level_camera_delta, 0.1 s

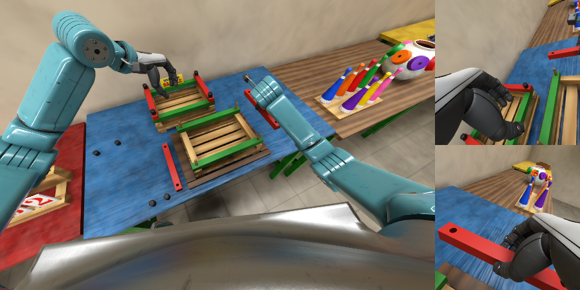R 190 441 471, -18 91 38, 91 1 42, 21, tips 15 28 124, 22 64 125, 4 65 125. L -154 301 403, 20 98 5, -31 11 -95, 40, tips 15 -20 124, 21 -75 125, 4 -74 125. Base. Camera 609, 0 85 53, 100 0 0

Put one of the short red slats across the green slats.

R459493478500501501485t501515496i499491497m500495498 L477517455502517509501t500500500i500500500m500500500
